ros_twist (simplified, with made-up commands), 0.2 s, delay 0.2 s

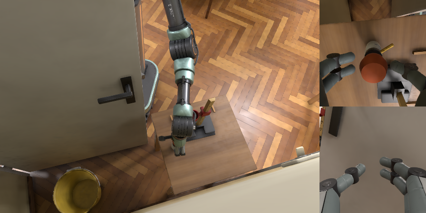R 343 -74 166, 68 74 2, 66 -62 42, 24, tips 0 -21 145, 12 20 147, -12 20 146. L 509 435 88, 0 0 -100, -93 -37 0, 56, tips 0 37 136, 12 -36 137, -12 -36 137. Base. Camera 778 397 1141, -37 -7 -93, -23 97 2

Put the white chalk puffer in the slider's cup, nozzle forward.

right_twist: {linear: {x: 0.000, y: 0.000, z: 0.000}, angular: {x: 0.00, y: 0.00, z: 0.00}}
right_gripper: {position: 0.024}
right_thumb: {thumb_x: 0.000, thumb_y: 0.000, thumb_z: 0.000}
right_index: {index_x: 0.000, index_y: 0.000, index_z: 0.000}
right_middle: {middle_x: 0.000, middle_y: 0.000, middle_z: 0.000}
left_twist: {linear: {x: 0.002, y: -0.003, z: -0.049}, angular: {x: 0.00, y: 0.00, z: 0.00}}
left_gripper: {position: 0.057}
left_thumb: {thumb_x: 0.000, thumb_y: 0.000, thumb_z: 0.000}
left_index: {index_x: 0.000, index_y: 0.000, index_z: 0.000}
left_middle: {middle_x: 0.000, middle_y: 0.000, middle_z: 0.000}
cmd_vel: {linear: {x: 0.000, y: 0.000}, angular: {z: 0.00}}
